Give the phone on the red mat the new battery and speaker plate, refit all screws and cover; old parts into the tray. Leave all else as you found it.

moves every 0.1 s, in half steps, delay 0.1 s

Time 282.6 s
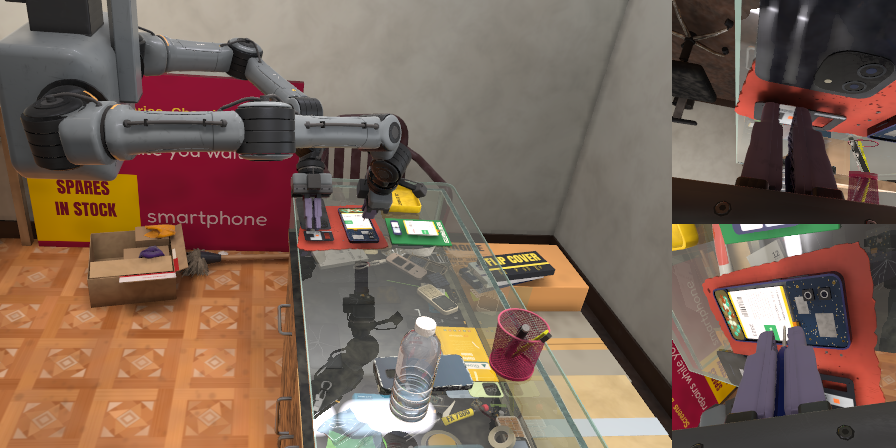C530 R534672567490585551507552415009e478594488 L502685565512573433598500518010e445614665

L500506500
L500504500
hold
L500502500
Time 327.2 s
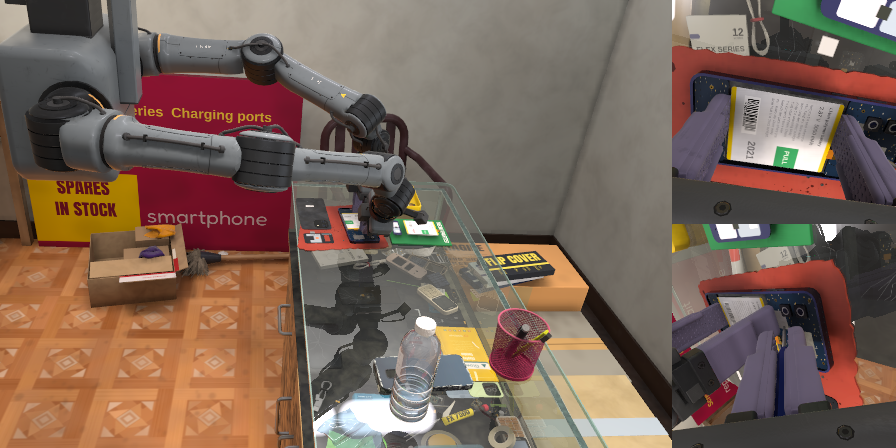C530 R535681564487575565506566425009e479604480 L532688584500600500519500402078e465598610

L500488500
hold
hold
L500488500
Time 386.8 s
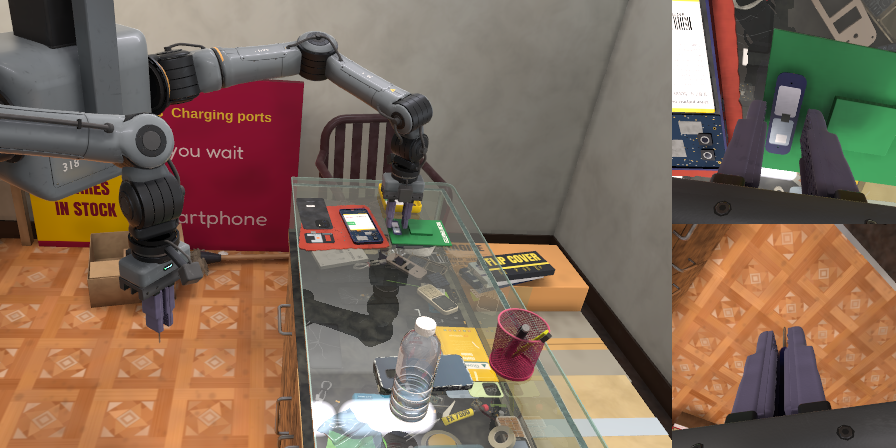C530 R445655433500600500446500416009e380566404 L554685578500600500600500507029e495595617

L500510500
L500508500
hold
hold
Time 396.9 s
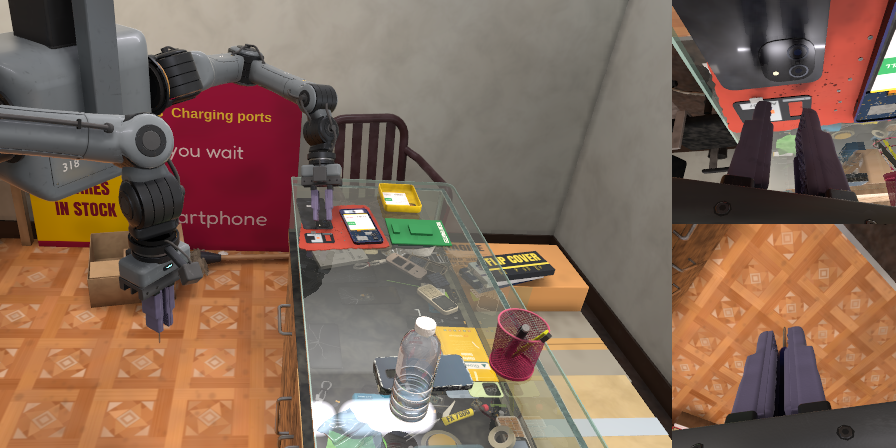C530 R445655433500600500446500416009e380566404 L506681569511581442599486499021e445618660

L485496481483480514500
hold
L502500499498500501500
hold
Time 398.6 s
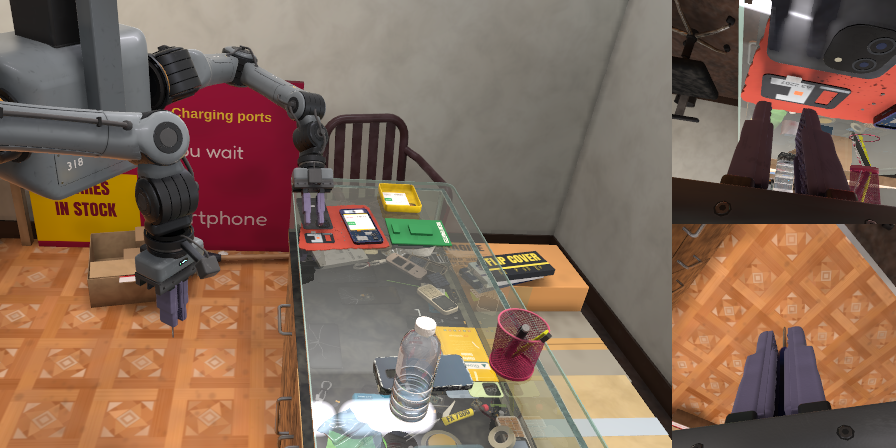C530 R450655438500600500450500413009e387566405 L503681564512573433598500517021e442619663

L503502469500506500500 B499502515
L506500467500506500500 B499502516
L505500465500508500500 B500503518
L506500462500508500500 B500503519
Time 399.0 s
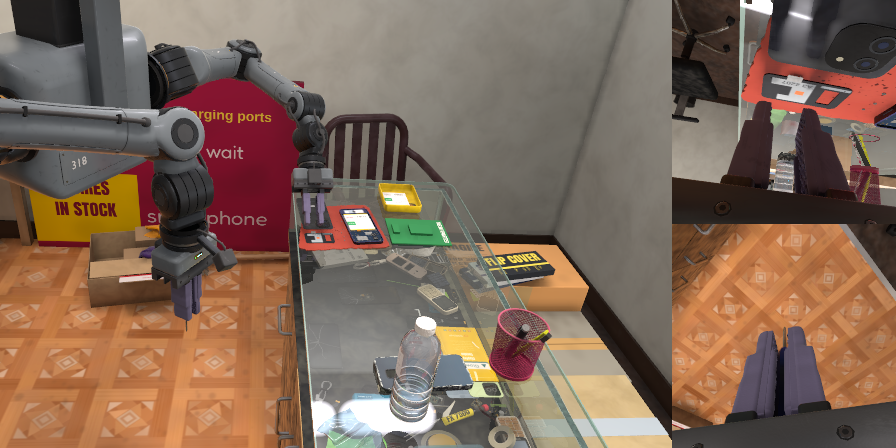C530 R455655442500600500454500411009e393566407 L502681564512573433598500518021e445615665

L508500461500508500500 B499503519
L507500459500508500500 B498503520
L506500458500508500500 B498503521
L509498456500508500500 B498503521
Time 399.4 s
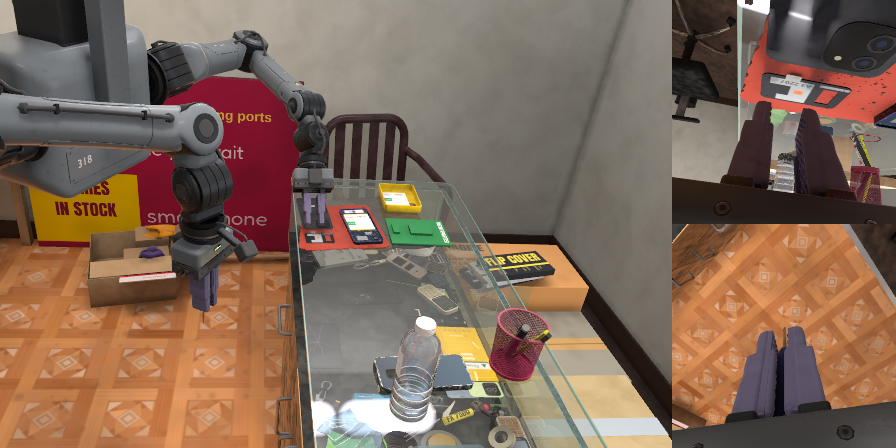C530 R460655448500600500460500408009e401566410 L503681564512573433598500517021e448608667

L510498453500508500500 B498503522
L507500452500510500500e555468464 B499503523
L507500452499510498500e554468465 B499503523
L510500453499510498500e553468463 B498503523
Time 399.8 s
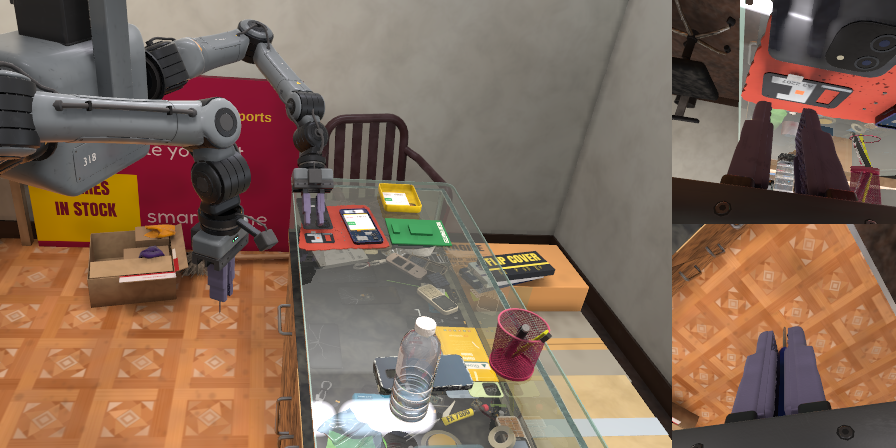C530 R466655456500600500466500406009e409566413 L502681564511573433598501517021e452601666

L506500450500510500500e554474458 B498504524
L506500450500510500500 B499504524
L509500451500510500500 B499504524
L510500448500510500500 B499503524
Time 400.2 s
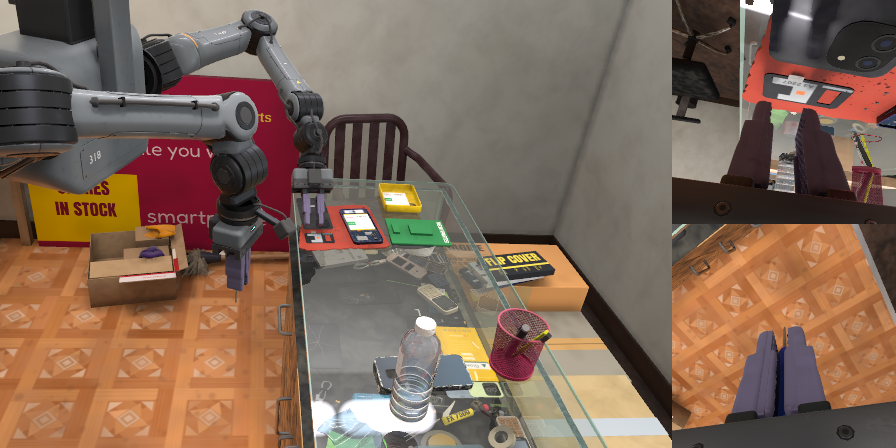C530 R471655463500600500472500404009e418566417 L502681564511573433599500517021e454595665

L508500449500510500500 B498503524
L505500449500510500500 B498504524
L506500450500508500500e543486458 B499504524
L507498452500508500500 B499504523
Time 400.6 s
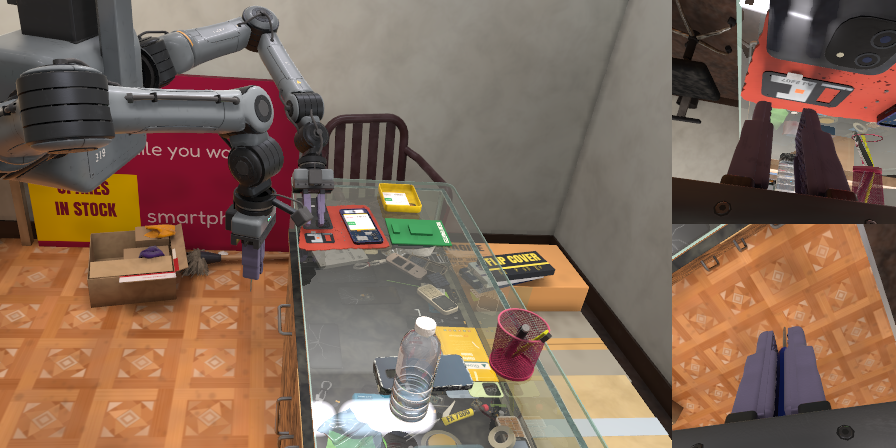C530 R476655472500600500480500402009e427566422 L503681563511573433599500517021e455593664

L507498452500510500500 B499503523
L506500453500510500500 B499503523
L506500453500508500500 B499503522
L507500455500508500500 B499504521
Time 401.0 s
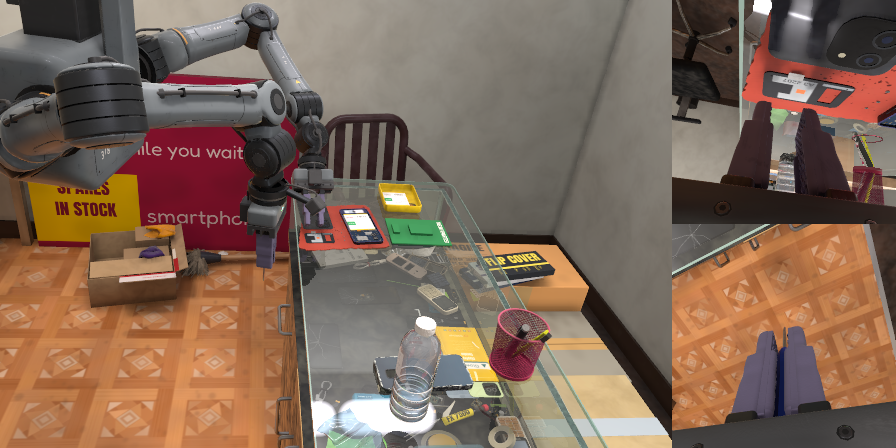C530 R482655482500600500488500401009e436566428 L503681563511573433599500517021e455591662

L505500456500508500500 B499504521
L504500459500508500500e529494465 B499503521
L505500460500508500500 B499503519
L505500460499508498500 B499503518
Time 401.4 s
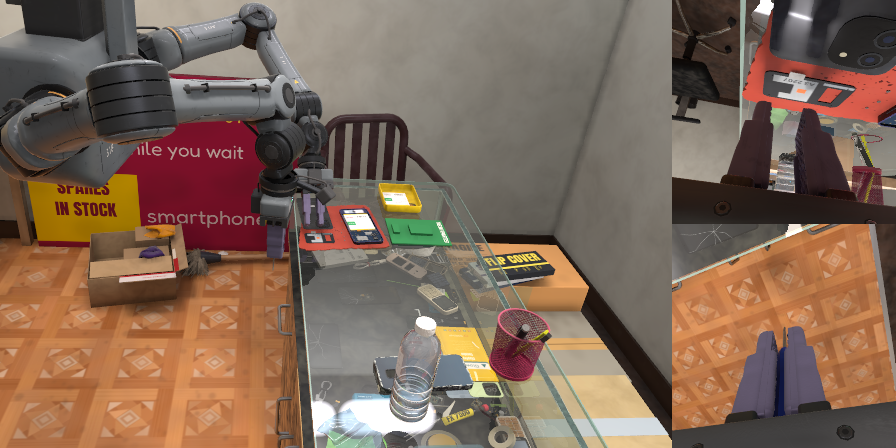C530 R485655490500600500494500400009e443566433 L502681563511573433599501517021e454591661

L504500463499508498500 B499502517
L505500468500506500500 B500502517
L503500469500506500500 B500502516
L505498472500506500500 B499503514
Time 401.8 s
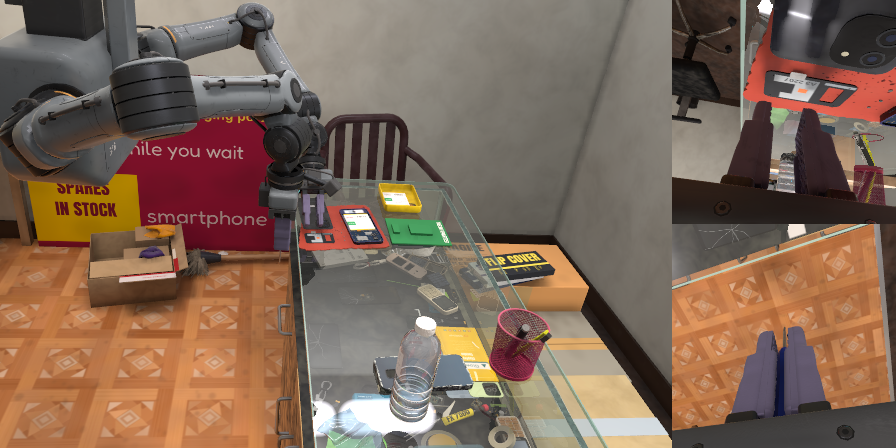C530 R487655497500600500499500400009e448566438 L502681563511573433599500517021e452591660

L503500473500506500500 B499502513
L501502474500504500500 B499502512
L503500477500504500500e514498480 B500502511
L504498482500504500500e512494481 B500501509
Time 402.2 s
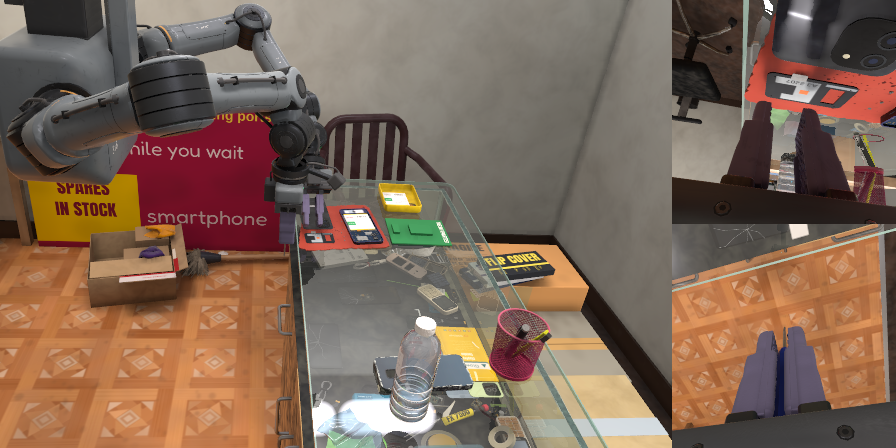C530 R489655503500600500504500400009e452566442 L502681563511573433599500517021e451592660

L503498485 B500501508
L501502486500502500500 B500501506
L501502490 B499501505
L502498492500502500500 B499501504
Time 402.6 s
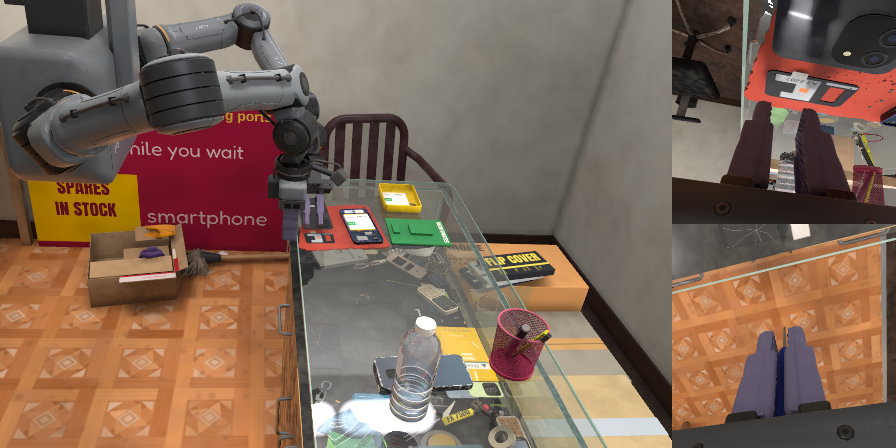C530 R490655506500600500506500400009e455566445 L502681563511573433599500517021e450591659

hold
hold
hold
R512504509 L501500506500498500500
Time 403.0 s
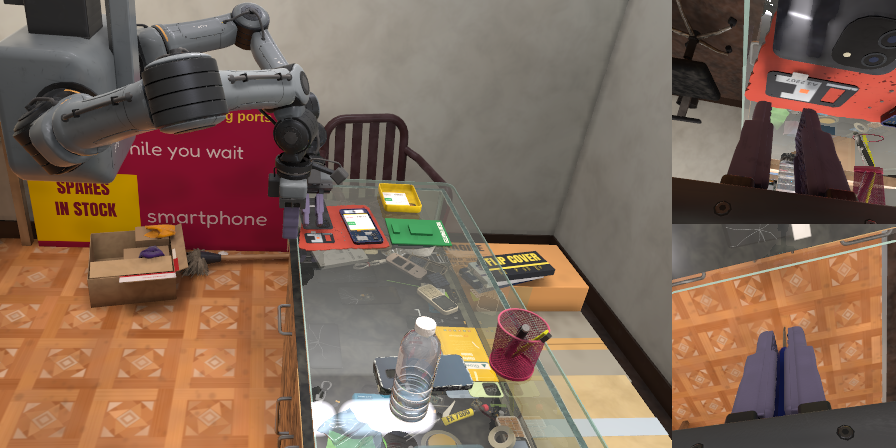C530 R490655507500600500507500400009e455566445 L502681563511573433599500517021e450591659

R527508524 L503500514e492510514
R545512539 L504500511500498500500
R558514550500498500500
R566516557
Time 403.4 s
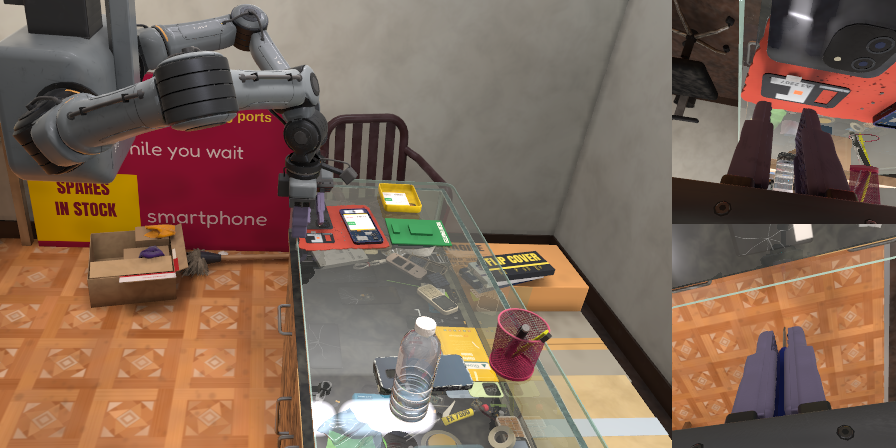C530 R496657512500600500507500400009e460567451 L503681565512573433598500518021e449592661

R570518559
R571520561501498497500
R571520561
R570520559
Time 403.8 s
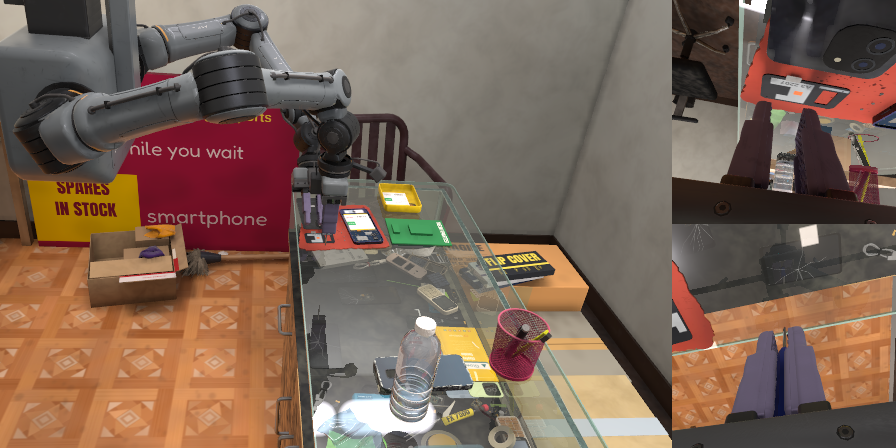C530 R512661525500600500509500400009e468570469 L503681565512573433598500518021e449592661

R570518559500498500500e518522600
R570518559
R565518555
R552514544
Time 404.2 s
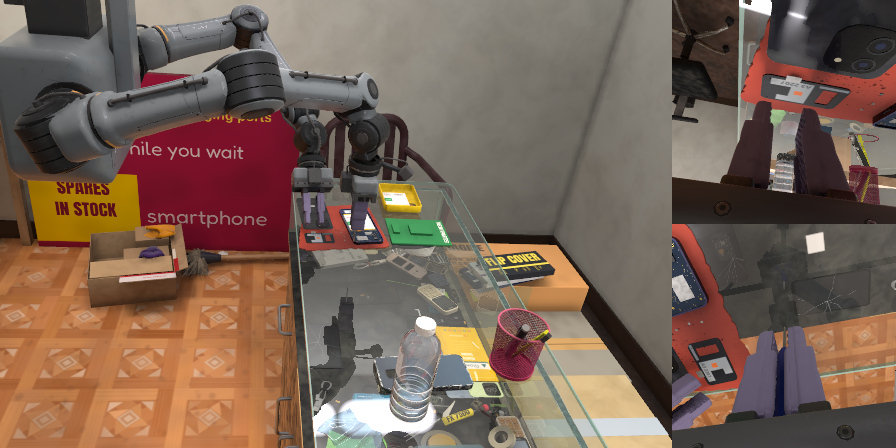C530 R527665538499600500510500400009e472576491 L502681565512573433598500518021e449592661

R538508531
R521504516499498498500
hold
hold
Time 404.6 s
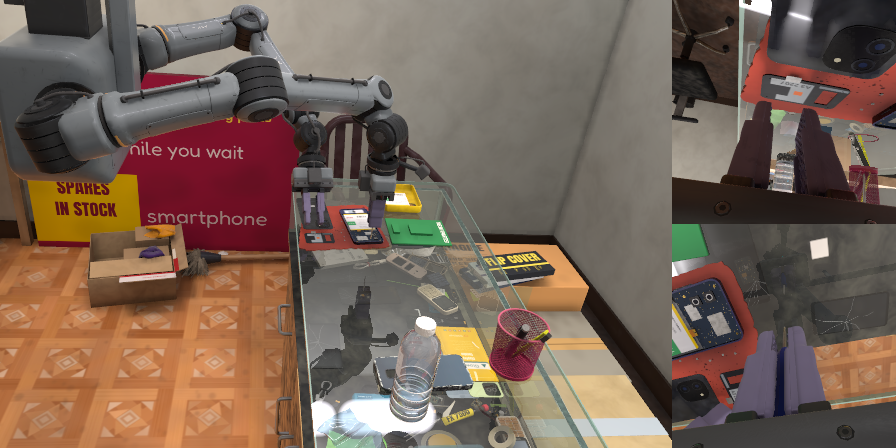C530 R536667546500600500510500401009e472583507 L502681565512573433598500518021e449592661

hold
L501514502
L502526503500502500500
L501524502
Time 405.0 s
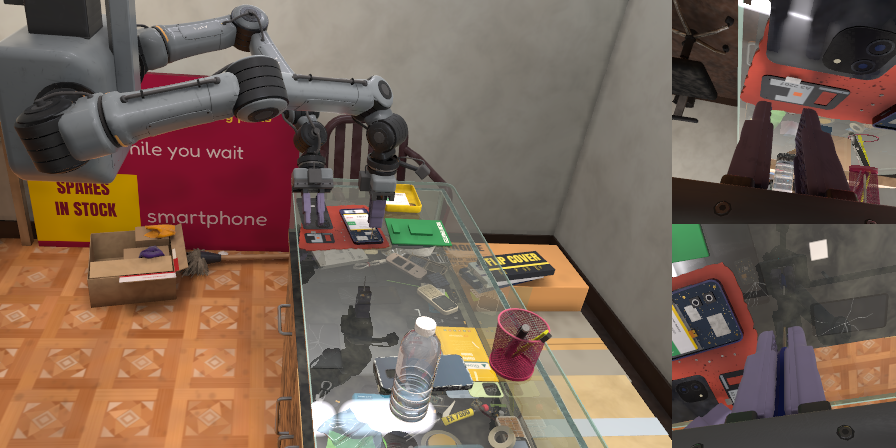C530 R536667545500600500511500401009e472583506 L503682565512573433598500518021e449593661

L503516501
L501510502
L500506500
hold
